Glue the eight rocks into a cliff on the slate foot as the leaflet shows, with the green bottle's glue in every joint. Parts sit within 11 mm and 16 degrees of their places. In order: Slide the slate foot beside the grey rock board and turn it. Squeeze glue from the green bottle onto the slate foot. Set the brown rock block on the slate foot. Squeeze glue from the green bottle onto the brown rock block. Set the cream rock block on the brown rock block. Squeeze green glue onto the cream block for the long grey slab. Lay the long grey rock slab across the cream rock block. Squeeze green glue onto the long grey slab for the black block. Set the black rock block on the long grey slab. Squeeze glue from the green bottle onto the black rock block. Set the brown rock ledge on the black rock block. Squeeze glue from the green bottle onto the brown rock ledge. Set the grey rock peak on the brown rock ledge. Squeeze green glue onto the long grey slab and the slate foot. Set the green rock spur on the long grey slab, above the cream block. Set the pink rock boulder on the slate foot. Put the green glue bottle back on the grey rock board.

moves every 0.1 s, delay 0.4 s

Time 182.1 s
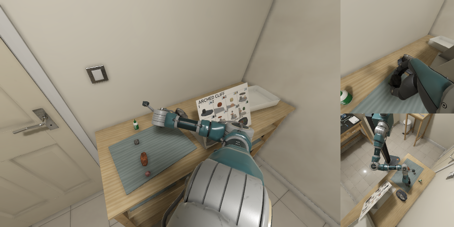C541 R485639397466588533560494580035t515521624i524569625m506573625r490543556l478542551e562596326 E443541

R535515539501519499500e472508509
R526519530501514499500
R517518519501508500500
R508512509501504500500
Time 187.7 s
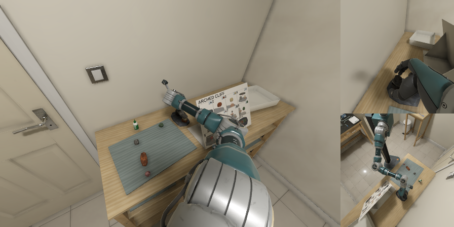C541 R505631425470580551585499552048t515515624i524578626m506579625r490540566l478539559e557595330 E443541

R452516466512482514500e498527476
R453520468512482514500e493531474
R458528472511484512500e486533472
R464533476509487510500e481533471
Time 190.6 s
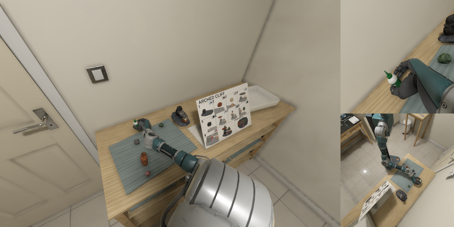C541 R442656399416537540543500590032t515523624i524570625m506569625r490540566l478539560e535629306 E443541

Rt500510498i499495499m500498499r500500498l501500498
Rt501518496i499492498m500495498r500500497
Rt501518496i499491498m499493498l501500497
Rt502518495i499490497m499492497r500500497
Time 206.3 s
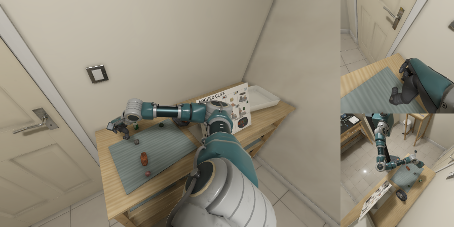C541 R437628350494599490413499549029t516517607i516577607m506544574r490540566l479539559e545582341 E443541

R501531474504473501500
R501536478504475501500
R500533484503480501500e494510498
R499525489502485502500
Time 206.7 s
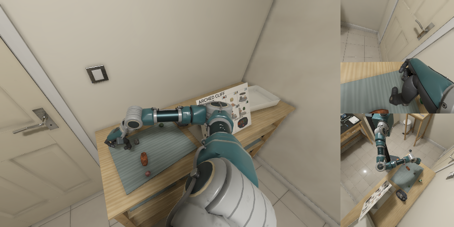C541 R439635336501600494400502510029t516517607i516577607m506544574r490540566l479539560e545582341 E443541

R499514494501492501500
hold
hold
hold
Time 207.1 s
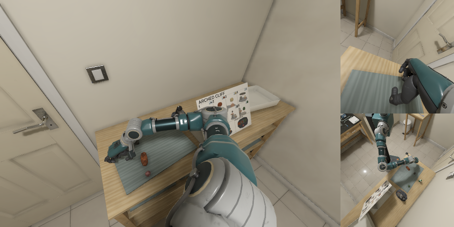C541 R439649328501600500403501477029t516517607i516577607m506544574r490540566l479539560e543587339 E443541

Re502504498
Re503513493
Re503520489
Re503523487
Re502526485
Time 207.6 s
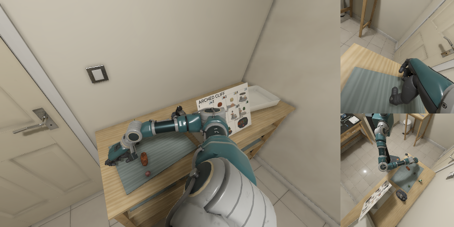C541 R439652328500600500404500472029t516517607i516577607m506544574r490540566l479539560e542589339 E443541

Re501528482
Re499529480
R501500499501499500500e497529479
Re495530477
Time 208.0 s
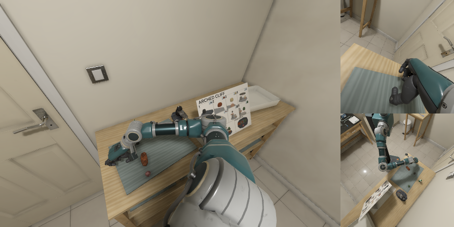C541 R439652328500600500404500472029t516517607i516577607m506544574r490540566l479539560e543596335 E443541

Re492529476
hold
Re498507494
hold
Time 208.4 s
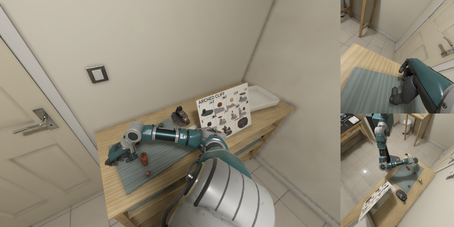C541 R439652328500600500404500472029t516517607i516577607m506544574r490540566l479539560e542609327 E443541

hold
hold
R511497504
R523494510500501500500
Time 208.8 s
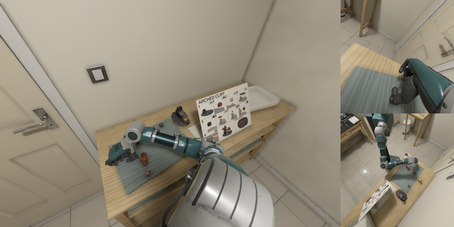C541 R439652328500600500404500472029t516517607i516577607m506544574r490540566l479539560e540617320 E443541

R535492517
R542492521
R540504521
R534519516
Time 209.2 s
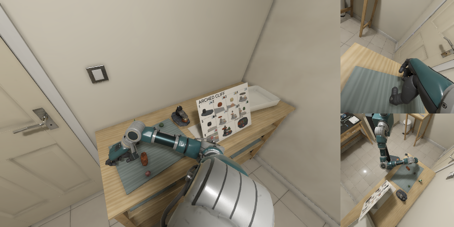C541 R441651329500600500404500472029t516517607i516578607m506544574r490540566l479539560e542616320 E443541

R522525510
R511522505
R503513501
R501505499
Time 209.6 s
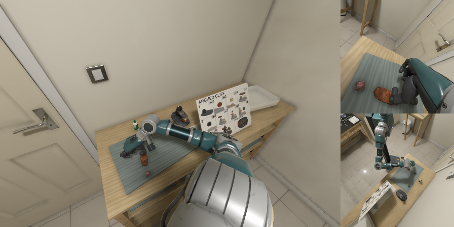C541 R456650337500600500404500473029t516517607i516578607m506544574r490540566l479539560e556608321 E443541

hold
hold
hold
R500501499
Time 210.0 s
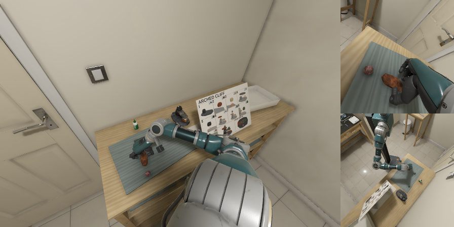C541 R463659341500600500404500473029t516517607i516578607m506544574r490540566l479539560e560608318 E443541

R500503499500501500500
R500504499
R501504499
R501504500
R501504500
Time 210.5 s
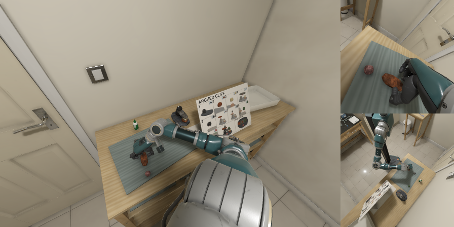C541 R463659341500600500404500473029t516517607i516578607m506544574r490540566l479539560e560609318 E443541

R500503499
R500503499
R500503499t500503500i500497500m500500499r500500499l500500499
R500504499t500501500i500499500m500500501r499500500l501500500
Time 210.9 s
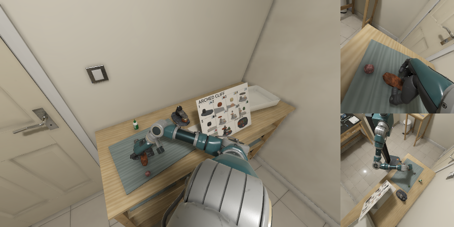C541 R463661341500600500404500473029t516517607i516578607m506544574r490540566l479539560e560609317 E443541

R500505498r499500500
R500505498m500500501r500500501l500500501
R500505499
R500504499
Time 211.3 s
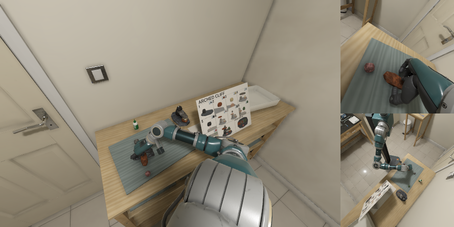C541 R463663341500600500404500473028t516517607i516577607m506544574r490540566l478539559e559610317 E443541

R501502499
hold
hold
Rt500503500i500497501
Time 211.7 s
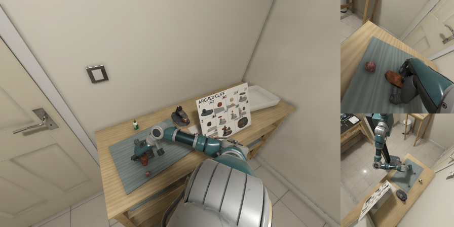C541 R463665341500600500404500473027t516518607i516576607m506544575r490540566l478539560e559611316 E443541

Rt501505500i501495501
hold
Ri501495500
Ri500495500
Rt500497500i500499500
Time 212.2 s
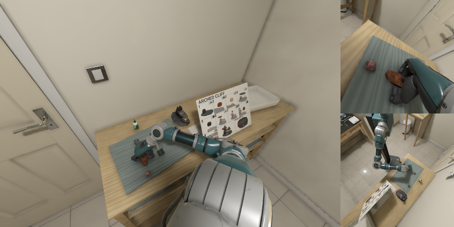C541 R463666341500600500404500473026t516519607i516575607m506544575r490540566l478539560e559611316 E443541

Rt499501499i500497499m500500498r500500499l501500499
R500499499t500506498i501494498m500500497r500500497l501500497
Rt500508498i501492497m500500497
Rm500500497r500500497l501500497
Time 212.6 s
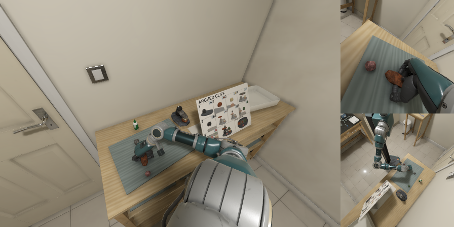C541 R463666341500600500404500473020t517522607i517571608m506544575r490540566l478539560e559611316 E443541

Rt501509498i502490497m500500497r500500497l501500497
Rm500500497r500500497
Rt501509497m500500497r500500497l500500498
R500495499m500500497r500500497l500500498
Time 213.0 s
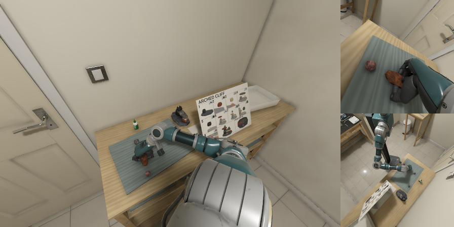C541 R463666341500600500404500473019t516522606i517569607m506544572r490540564l479539557e559611316 E443541

R500483499500501500500
R502472505500505500500m500500497r500501497l500501498
R507469524500513500500
R512471543500520500500
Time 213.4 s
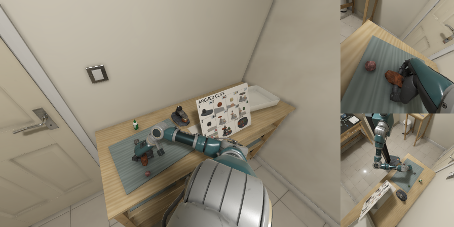C541 R463666341500600500404500473018t517523606i518569608m506544568r490540560l479539554e559611316 E443541

R515474554500524500500m500501498r499501499l500501499
R516475556500525500500
R516475557500525500500
R516475556501525500500r500502499l500501499
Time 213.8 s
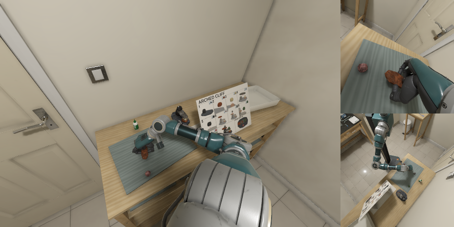C541 R465655349500600500401500486018t517523606i518569608m506544565r490540557l479540552e561607318 E443541

R517474556501525499500
R518474554500526499500
R519473552500528500500
R520474547501529500500
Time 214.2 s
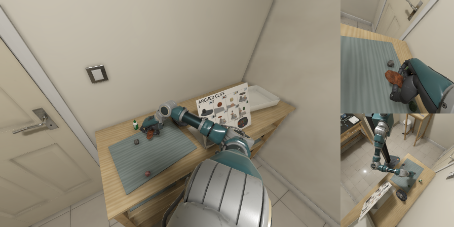C541 R471644373500600499403500523018t517523606i518569608m506545563r490541557l478541551e562602322 E443541

R520474541501529499500
R520474535501529499500
R520474530501529500500
R521475525501528499500
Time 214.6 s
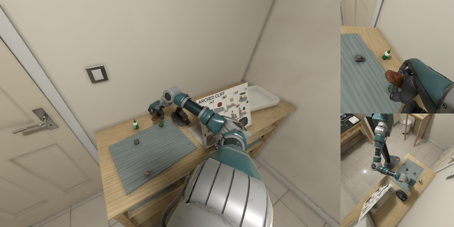C541 R479634397500600498420501559018t517523606i518569608m506545563r490543556l478542551e559596327 E443541

R521476520500528499500
R521476516500529500500
R521477511500529500500
R521479508500529499500
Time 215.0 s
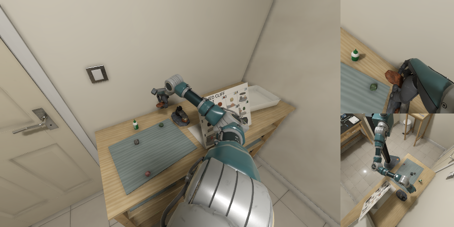C541 R488623412499600499452501588018t517523606i518569608m506545563r490543556l478542551e557591332 E443541

R521485507500529499500
R520491507500528499500
R519498508500528500500
R518506508500529500500
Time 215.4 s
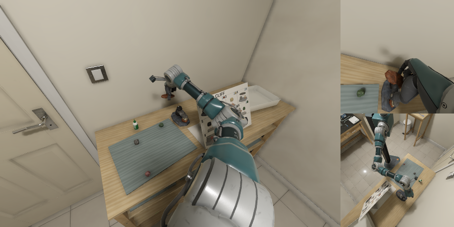C541 R497613419499600499493501600018t517523606i518569608m506545563r490543556l478542551e555586335 E443541

R516516509500529499500
R515524509500529499500
R514533510500528499500
R513540511500528500500
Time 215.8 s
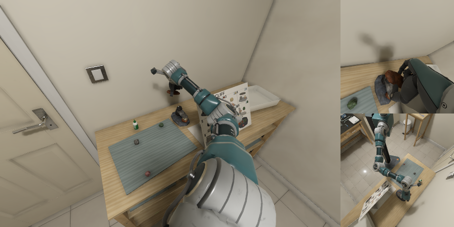C541 R505611424499600499535502594018t517523606i518569608m506545563r490543556l478542551e550584338 E443541

R512547511500527500500
R509548509500524499500
R506540506500517499500
R503527503501511500500
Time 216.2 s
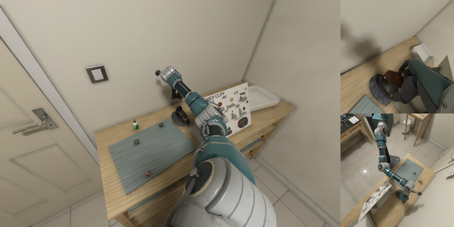C541 R511623429499600499571502571018t517523606i518569608m506545563r490543556l478542551e540587340 E443541

R502512499501505500500
hold
hold
R501499497
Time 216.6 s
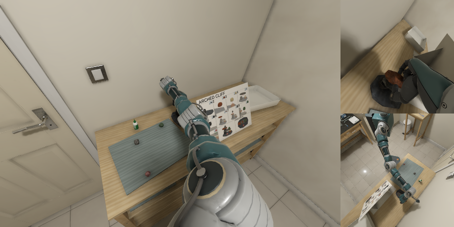C541 R515641433499600498589502546018t517523606i518569608m506545563r490543556l478542551e523589341 E443541

hold
R501502497
R501503497
R501504497500499500500
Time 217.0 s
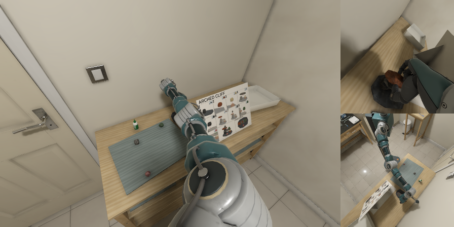C541 R515643434499600499590501543018t517523606i518569608m506545563r490543556l478542551e519588342 E443541

R501504497
R502503496
R501501496501499500500
R501501497
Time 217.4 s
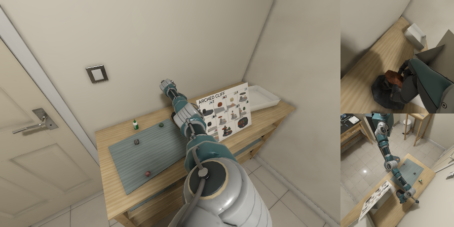C541 R515645434499600499590501543018t517523606i518569608m506545563r490543556l478542551e518588342 E443541

R501502497
R501498497
Rt501508498i501490496
hold
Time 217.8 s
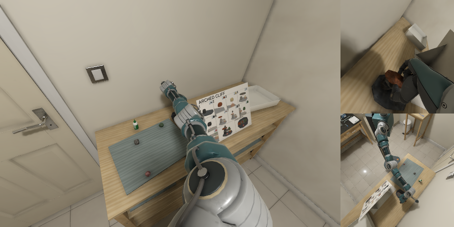C541 R515646434499600500589501545018t517523606i518569608m506545563r490543556l478542551e519589342 E443541

hold
hold
hold
Rt500506498i501493497
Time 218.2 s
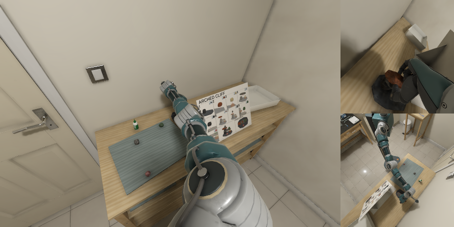C541 R515646434499600499589501545018t517523607i517569608m506545563r490543556l478542551e519589342 E443541

Rt500501500i500498500
Rt500499500i500501500
Rt500498500i500501500
Rt500498500i500502500
Rt500497500i500502500
Rt497495500i499506500m500499503r500499502l500499501
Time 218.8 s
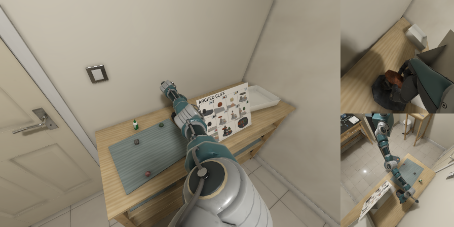C541 R516646434499600499589501545019t518523607i517569608m506545563r490543556l478542551e519589342 E443541

Rt498496499i499504499m500500506r500497503l501498505
Rt499499499m500500506r500498506l500499504
Rm500500506r500499504l501498504
Rm500499505l501499504
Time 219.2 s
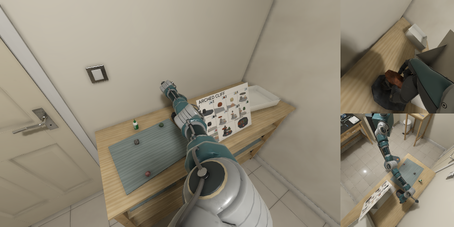C541 R516646434499600499589501545023t518520607i517572608m506545563r490543556l478542551e519589342 E443541

Rm500499504r500500502l501499504
Rr500500502
Rr500500502
Rm500500501r500500502l500500501
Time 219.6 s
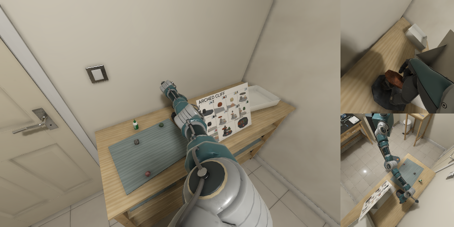C541 R516646434499600499589501545027t516517606i516576607m506544570r490540561l478540555e519589342 E443541

Rr500500502
Rr500500502
R501498496
hold
R501499496
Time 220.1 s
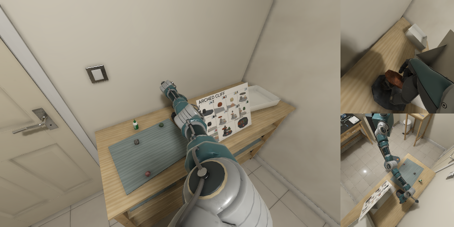C541 R516646434499600499589501545027t516518606i516576607m506543574r490540565l479539559e519589342 E443541

hold
hold
R500489497
R500481497
R501477497
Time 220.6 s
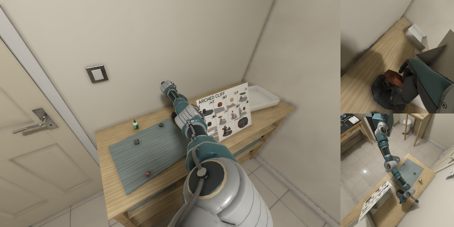C541 R516646433499600499589501545027t516518606i516576607m506543574r490540566l479539559e520589341 E443541

R501479497
R501486498
hold
hold
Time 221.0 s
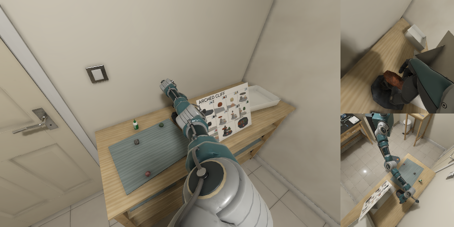C541 R516643433499600500589501545027t516518606i516576607m506543574r490540566l479539559e521589341 E443541

R500499497
hold
Ri500500501
Rt500499504i500503506m500500504
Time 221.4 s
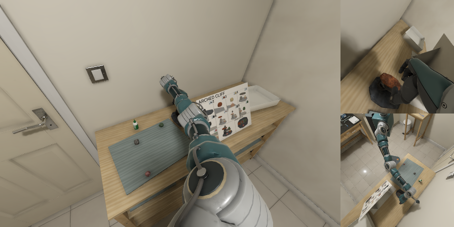C541 R516637433499600499589501545027t516518606i516576607m506543574r490540566l479539559e522588342 E443541

Rt501492513i501513515m499505523
Rt502482517i503523516m499529544
Rt496474512i505523510m500552544
Rt498479504i505512503m501555526
Rt499489500i505505500m502537507
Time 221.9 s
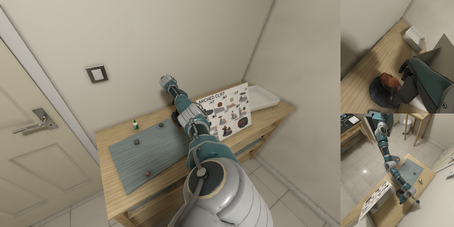C541 R516637433499600499589501545028t516517609i516578611m506543577r490540566l479539559e522588342 E443541

Rt500495499i503503499m501517500
hold
R501497497t499503501i501496501m500497500
R501486497502499502500t500509501i500490501m500490500
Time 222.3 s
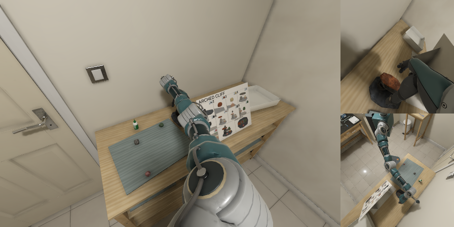C541 R516637433499600499589501545094t515491624i521603625m506596626r490540566l479539559e522588342 E443541

R498475497505498504500t500511501i500485501m500489500
R484475498510496508500t500512500i500488500m500489500
R466482500515494512500t500511500i500489500m500488500
R452494501518493514500t500512500i500490500m500488500
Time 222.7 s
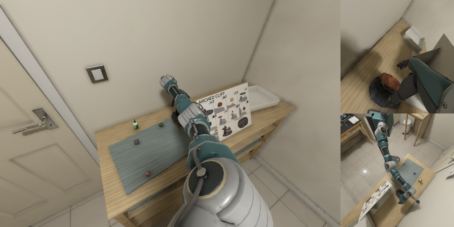C541 R516636433499600500589501545096t515490624i524603625m506604626r490540566l479539559e523588342 E443541

R445505501518492515500t500507500i500496500m500490500
R444511493519492516500t500505500i500496500m500495500
R447513483520492516500t500499500i500500499m500499500e510530480
R455513469520492516500t500505500i500497500m500498499
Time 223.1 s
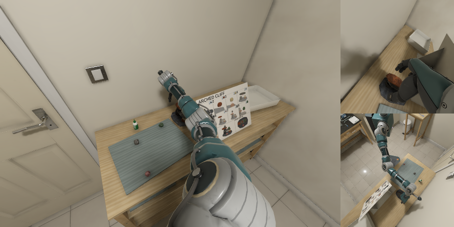C541 R505627434485597516585505552068t515505624i524586626m506588626r490540566l479539559e530591340 E443541

R461513458519492515500t500501500i500499500m500499500
R469512449517493514500t500503500i500498500m500498500
R474513445516494513500t500509499i500495499m500495499r500500498l500501498e523532461
R476516444515494512500t500501500i501500500m500501500r500500501l501500500e519530458
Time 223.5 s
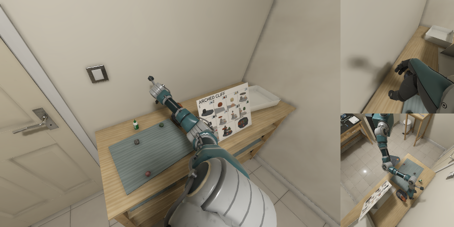C541 R481632431460583539577507563057t515510624i524582625m506582626r490540566l479539559e532603333 E443541

R476521447515494512500i500501500m500502500r500500501e510530455
R476526454514494511500r500500501l500500501e501528455
R476530461512495509500e493525459
R480527473508496507500
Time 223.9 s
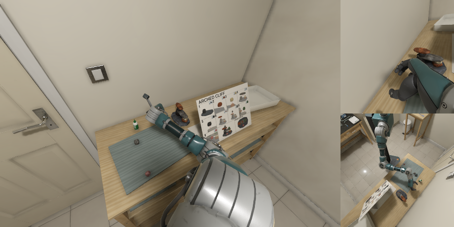C541 R467637410441562552569505572046t515517624i524578625m506578625r490540565l478539559e542618318 E443541

R487521483505498505500
R494511492503499502500
hold
hold
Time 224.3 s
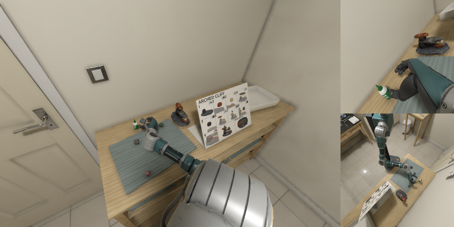C541 R456648392429542556562501578052t515514624i524580625m506581625r490540566l478539559e543630300 E443541

R500499499
hold
R499499500
hold
R500500500
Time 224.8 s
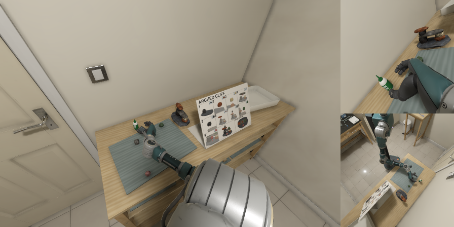C541 R453651389427538556561500579052t515514624i524580625m506581625r490540566l478539559e540633294 E443541

hold
hold
hold
R493501506t500504500i500496500m500495500
R485504513t500505500i500498500m500498500
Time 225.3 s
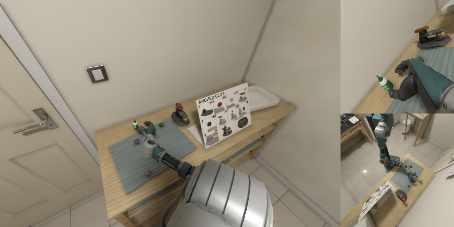C541 R453652389427538556561500579052t515514624i524580625m506581625r490540566l478539559e540633294 E443541

R480508517t500503500e476499514
R479510517t500502500i500499500m500499500e475498514
R482506514t501508499i500496500m500495499r500500498l501500499
R486502509t500501500i500499500m500499500r499500500l501500500
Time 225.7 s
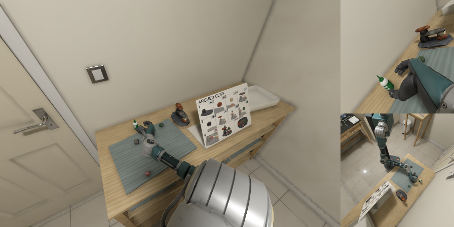C541 R451652392427538556561500579048t515515624i524578625m506578625r490540566l478539559e538633295 E443541

R493499505t500507499i500496500m500497500r500500499l500500499
Rt499496500i500501500m500501500r500500501l500500501
hold
Rt500500501i500498500m500498500
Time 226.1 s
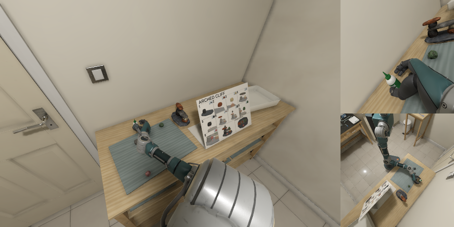C541 R443656398427538556561500579039t516521624i524575625m506575625r490540565l479539559e528633299 E443541

Rt500504500i500496500m500496500
hold
Rt500505500i500496501m500496501
Ri500496500m500496500
